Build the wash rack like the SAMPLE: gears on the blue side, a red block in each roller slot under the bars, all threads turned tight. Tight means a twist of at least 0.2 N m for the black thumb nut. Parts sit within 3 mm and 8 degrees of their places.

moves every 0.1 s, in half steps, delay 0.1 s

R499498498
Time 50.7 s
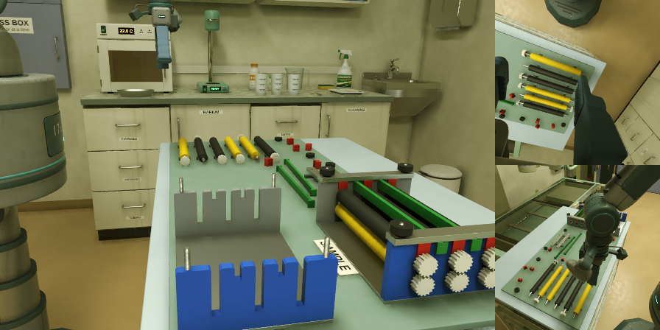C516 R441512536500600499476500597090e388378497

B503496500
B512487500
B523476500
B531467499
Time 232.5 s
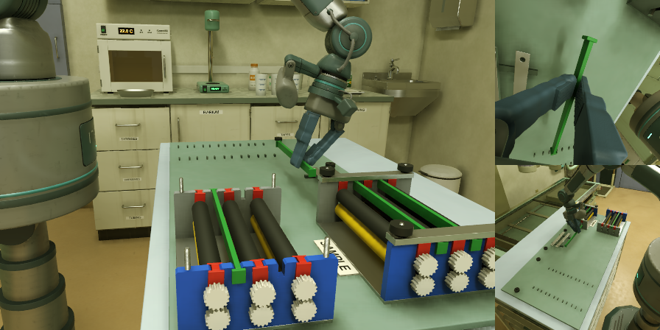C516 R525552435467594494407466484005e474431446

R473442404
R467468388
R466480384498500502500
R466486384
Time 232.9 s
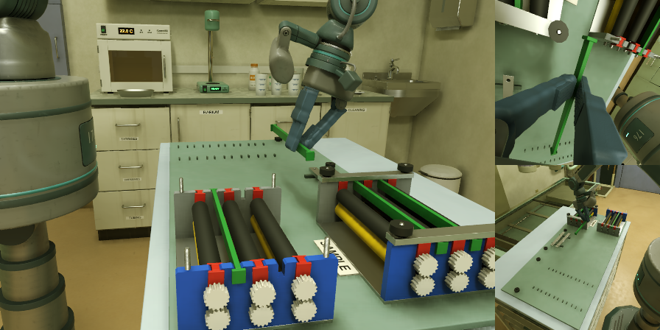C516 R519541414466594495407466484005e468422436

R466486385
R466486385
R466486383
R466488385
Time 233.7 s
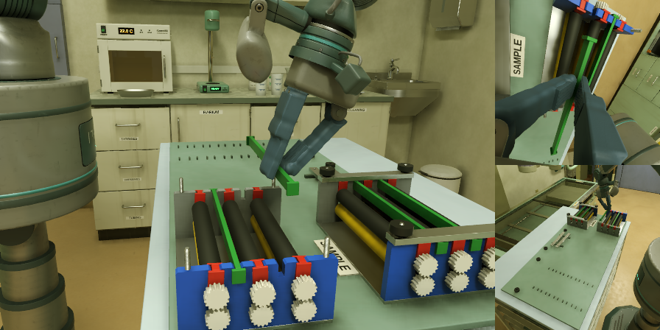C516 R505538363465593494408464483005e459424410

R481548440
R489546472
R496530492498500500500
R498512500
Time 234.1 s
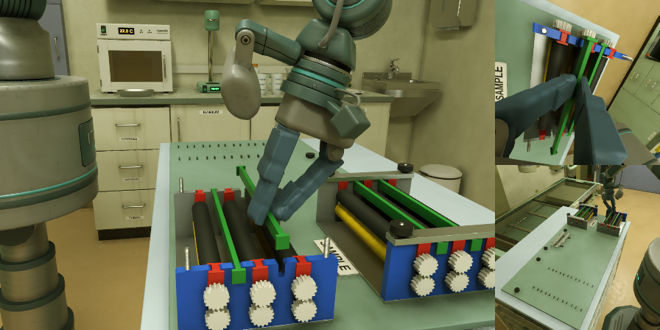C516 R502548352465593494408464483005e459434401

hold
hold
hold
hold
R498500504
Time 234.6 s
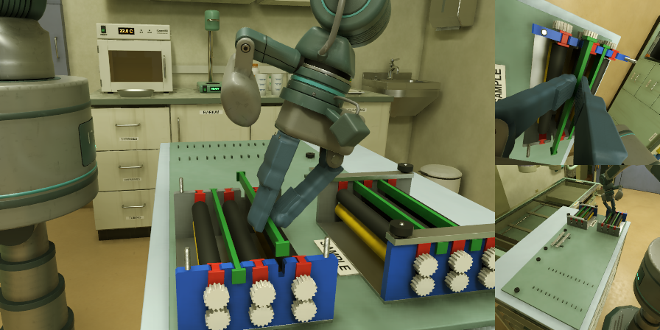C516 R502548352465593494408464483005e459434401

R498502504
R498504502
R500504502
R498504502
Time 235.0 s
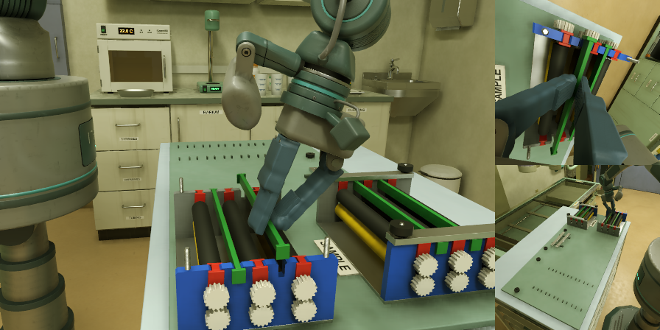C516 R502550352465593494408464483005e460435401

R498502502
R498504502
R498506502
R498506502
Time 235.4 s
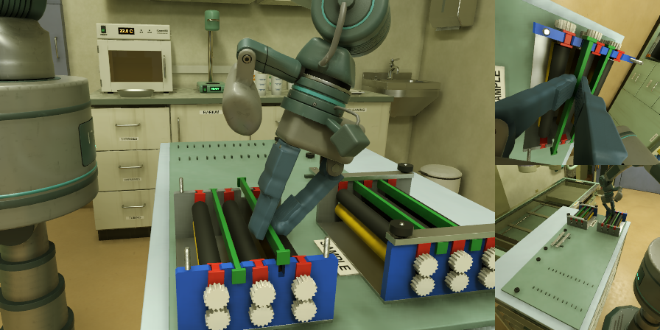C516 R502551352465593494408464483005e460436401

R498506500
R498506500
R496506502
R496506502
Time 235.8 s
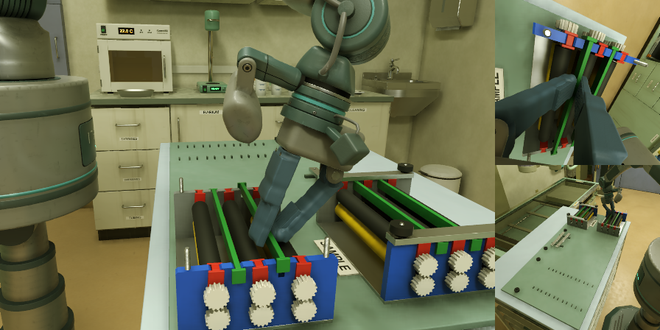C516 R502554352465593494408464483005e460438401

R498506502
hold
hold
hold
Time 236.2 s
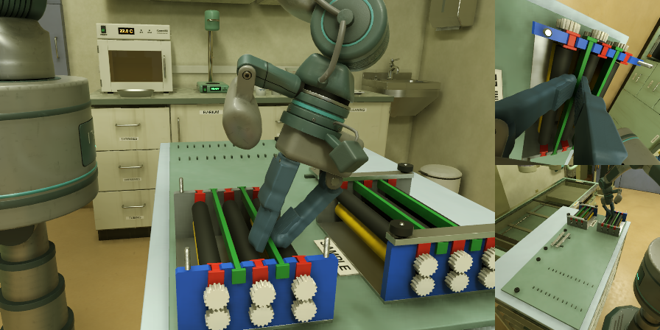C516 R503555352465593494408464483005e461439400

hold
hold
R496494502500500500510
R496492500500500500505
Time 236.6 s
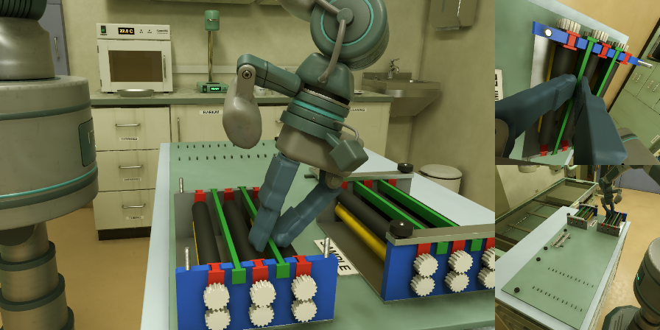C516 R503555352465593494408464483005e461439400

hold
hold
hold
hold
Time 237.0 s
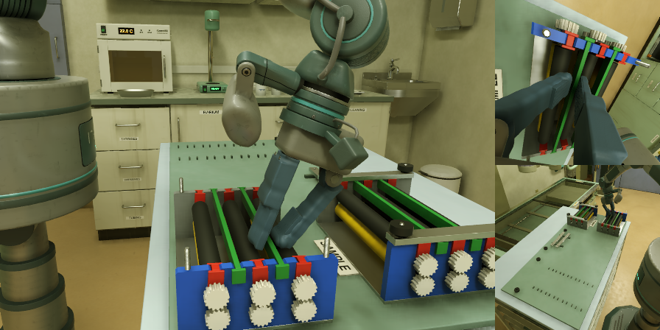C516 R502554352464593494408464483011e461438400

hold
hold
hold
hold
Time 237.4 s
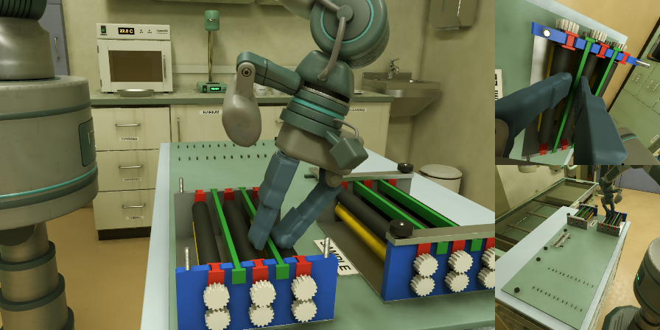C516 R502554352464593494408464483011e461438400

hold
R496494502
R494490502
R494478502
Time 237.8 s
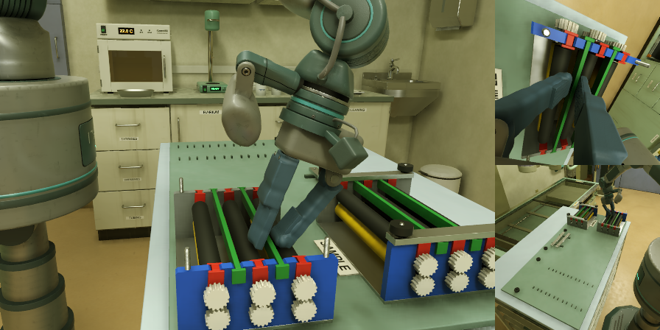C516 R502554352464593494408464483011e460438400

R496466504
R502442514500500498500
R511424530500500498518
R525432564500500496500
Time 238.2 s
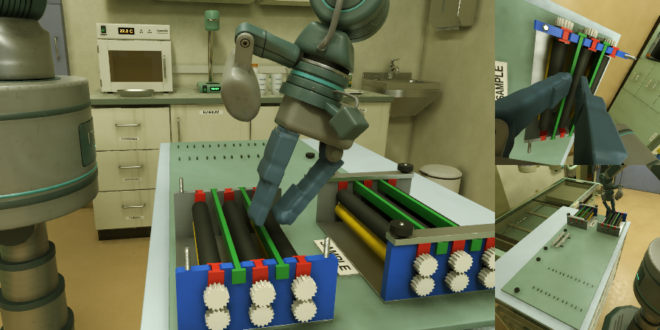C516 R503543355466594494408465483011e458429404

R541458597502500496500
R551482616502502494500
R552498618502502494500
R550504618502500494500
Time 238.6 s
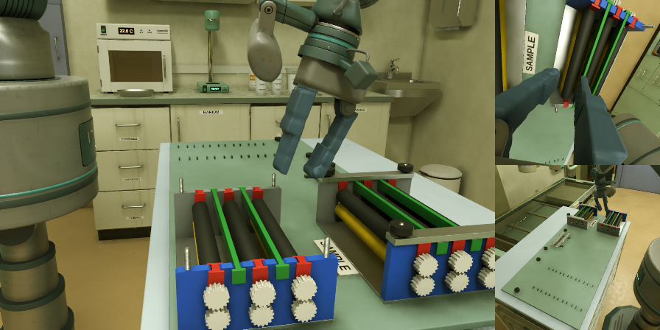C516 R512538374469595494407468484029e460424413

R550506618502500494500
R551506620502500494500
R552506621502500494500
R552506619502500492500
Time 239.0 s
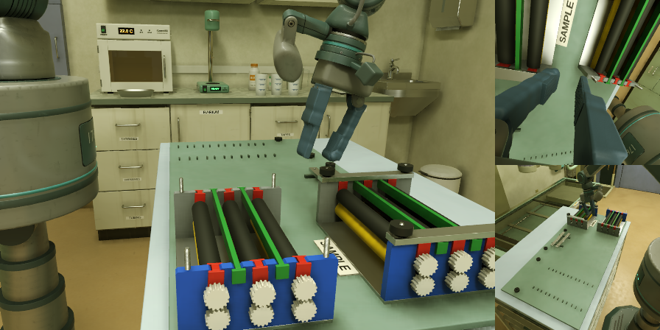C516 R524539399472596494405472483029e466423426

R551504617502500492500
R550504618504500492500
R551506620504500492500
R552506619502500492500
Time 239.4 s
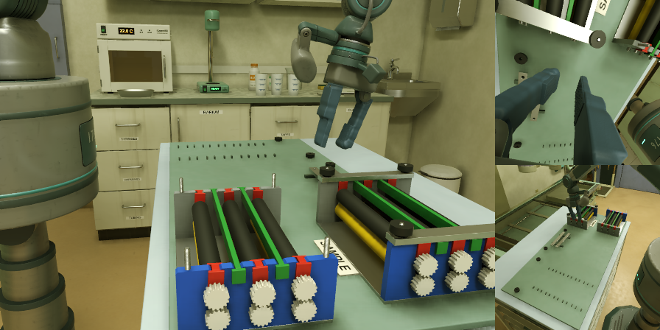C516 R535541425477597496404477483029e470425439

R552510617502500494500
R549526611502500494500
R541548601503500492500
R529570570
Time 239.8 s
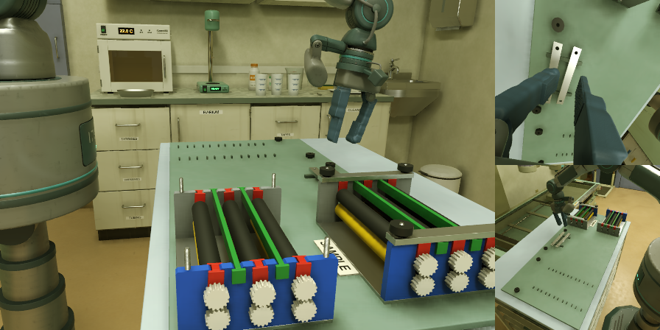C516 R547546449481598496403481483029e475433452

R517578539502500494500
R507566515
R500540504
R496516500
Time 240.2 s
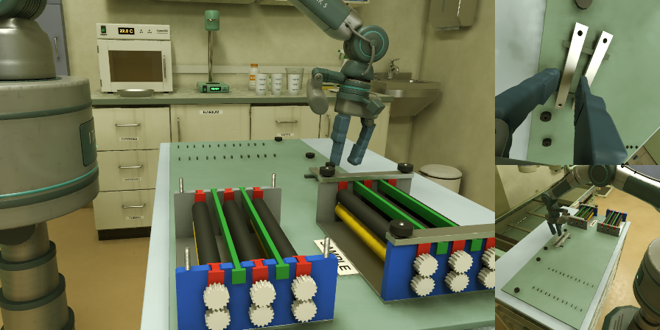C516 R551561457484599497403483482029e479446457

R496502500500500498500
R498498500
hold
hold
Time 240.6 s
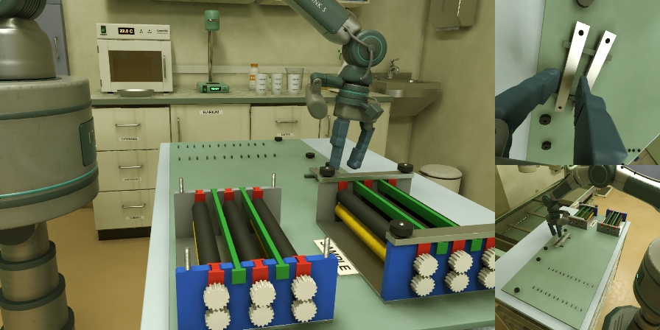C516 R550562457485599497403484482029e479447457

R496504500
R496512500
R496526500
R496532502
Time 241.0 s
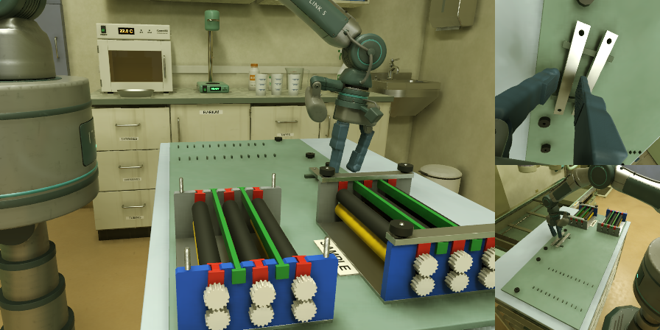C516 R550564457484599497403484482029e480448457

R496528502
R498518502
R500508500
R500502502
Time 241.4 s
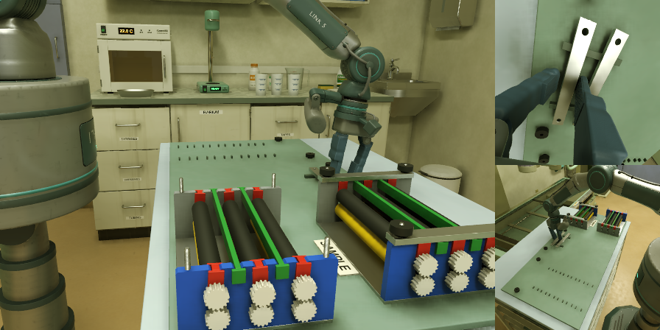C516 R550570457485599497403484482029e480452457

R500498502
hold
hold
R498498500500500500471
hold
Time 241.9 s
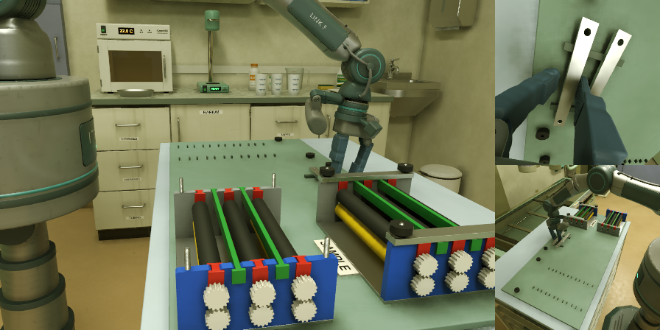C516 R551571457484599497403484482029e481454457

hold
hold
R496496502
hold
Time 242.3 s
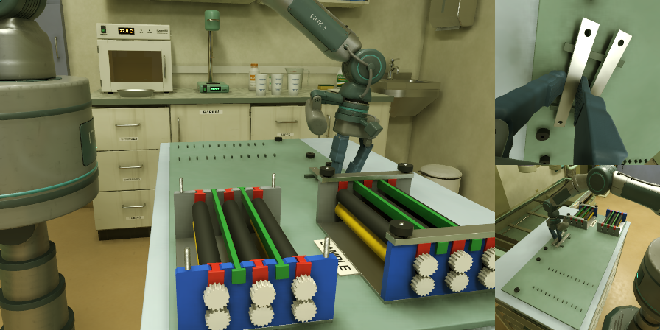C516 R551571457484599497403484482019e481454457

hold
hold
hold
hold
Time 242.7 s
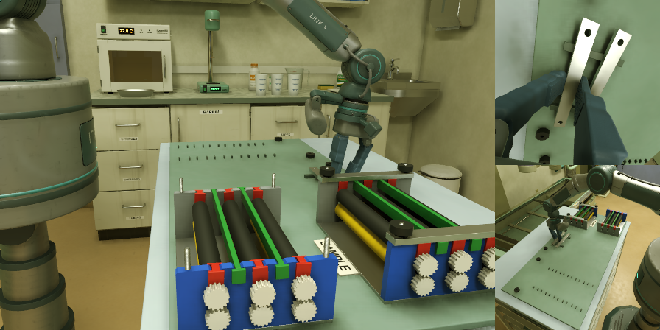C516 R551571457484599497403484482019e481454457

R498494500
hold
hold
hold
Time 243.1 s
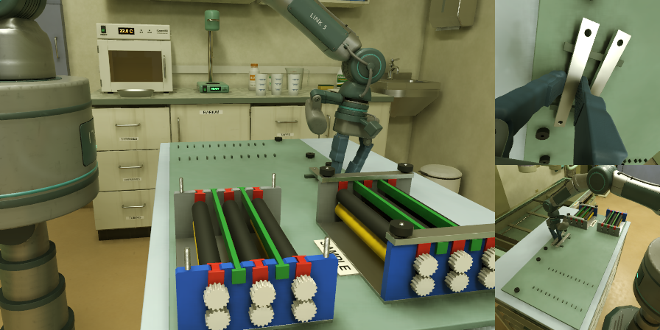C516 R551570457484599497403484482019e481454457

hold
hold
hold
R496484502
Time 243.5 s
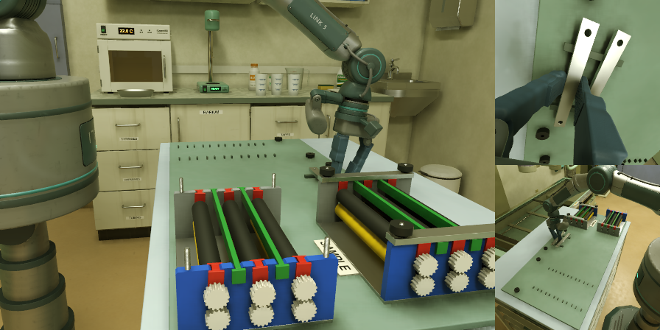C516 R551571457484599497403484482019e481454457

R496466502500502500500
R496438500500508498500
R494416495500516500500
R487396479500526500500
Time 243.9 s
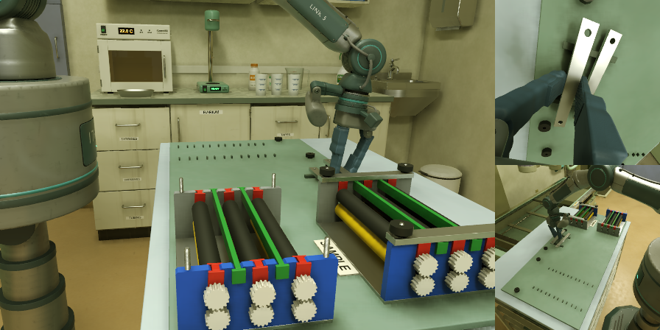C516 R550562457485599498402485486019e479444456

R476396457500536500500
R463418427500540500500
R453450402500542502500
R449476389500542502500
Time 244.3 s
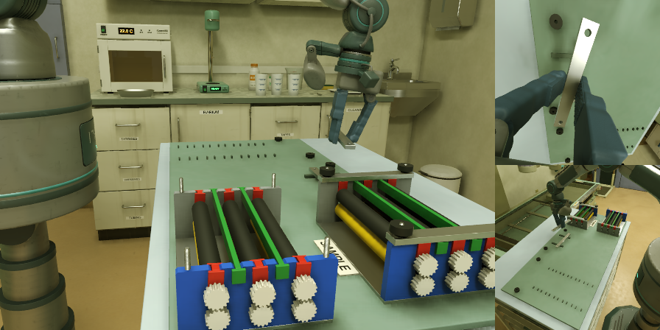C516 R546544448486599501401486509019e474430451

R447486388500542502500
R445490388500540500500
R447488388498540501500
R445488387498540501500
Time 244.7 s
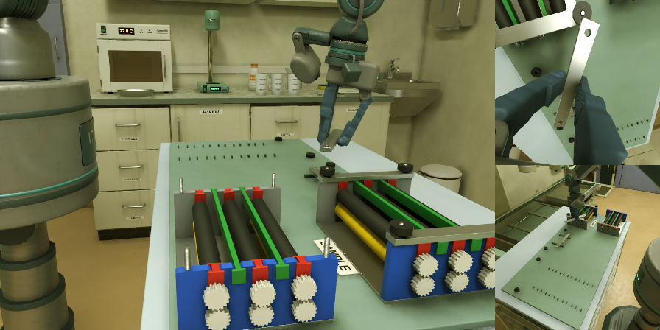C516 R535541423486599507409485539019e468421436

R447490387498542501500
R448490387499542498500
R446490387499540498500
R445490388499540501500
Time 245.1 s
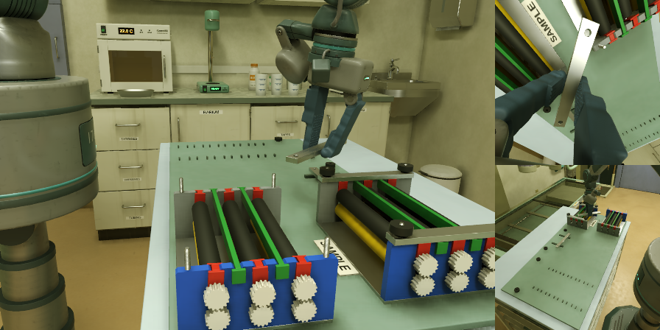C516 R524539399489599510425485565019e461417421

R446490387499542502500
R448488387499542502500
R447490387498540499500
R447492387498540499500
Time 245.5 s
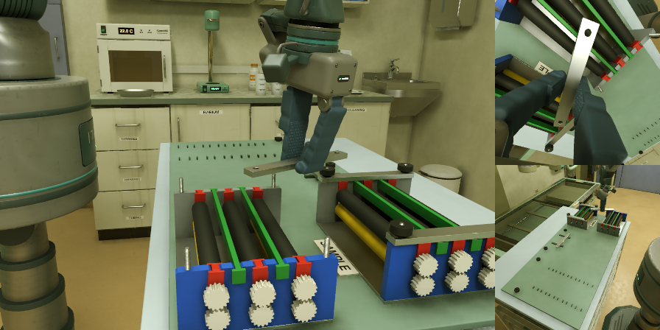C516 R513538374492599513449484584019e453417408

R447496390498540499500
R453508403498534499500
R463520421498528500500
R478526453498516502500
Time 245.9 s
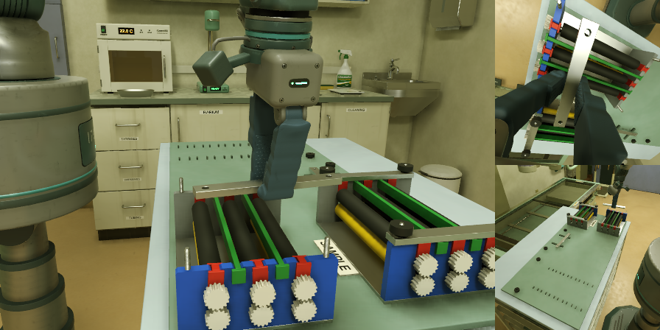C516 R502539349497599515477485596019e445422393

R488524480498506502500
R496514498
R498502502
R498496504500500498500
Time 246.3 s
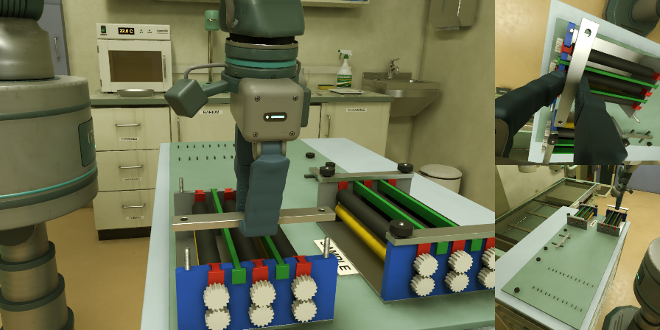C516 R500544344497599514482485597019e445425391

hold
hold
hold
R498498500
R498500498
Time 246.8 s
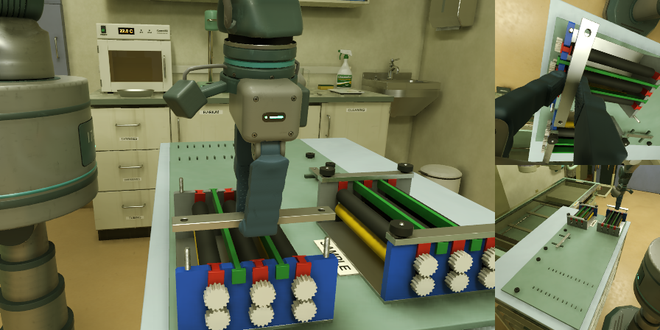C516 R500544344498599515482485597019e445425391

R499500494
R499500492
R501500492
R501502492
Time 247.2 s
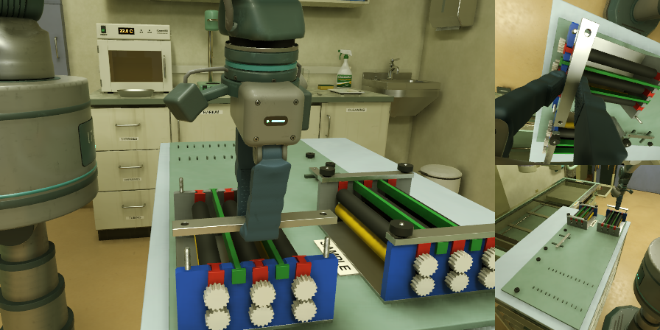C516 R500544343498599515482485597019e445426390

R499500492
R499500492500502500500
R499500494
R498502496
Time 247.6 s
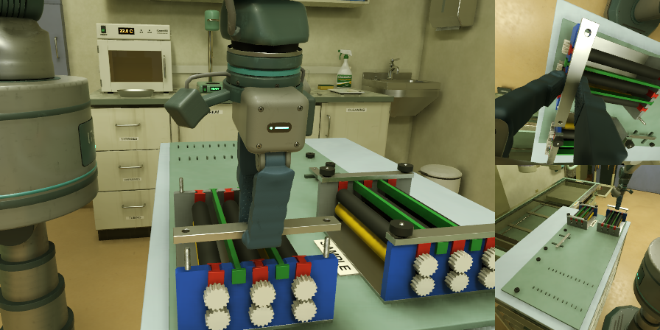C516 R500545341497599515483485597019e446428389

R498502498
R498502502
R498504502
R498506502
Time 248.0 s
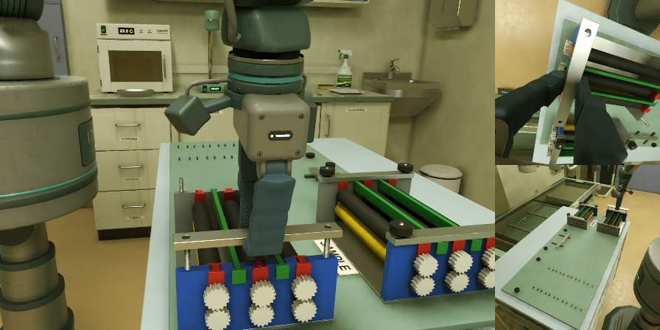C516 R501546340497599515483485597019e446430388

R498506502
R498506502
R498506502
R498506502
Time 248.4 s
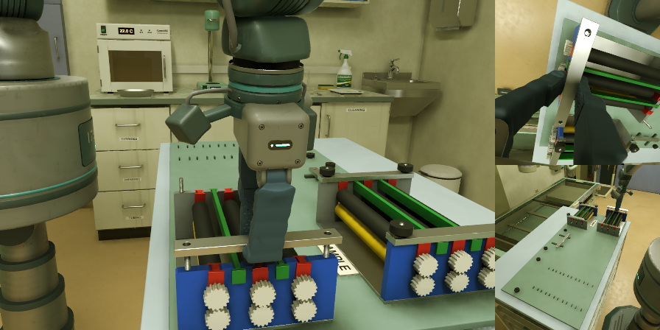C516 R501549340497599515483485597019e447431388

R496506502
R496506502
R498506502
R498506502
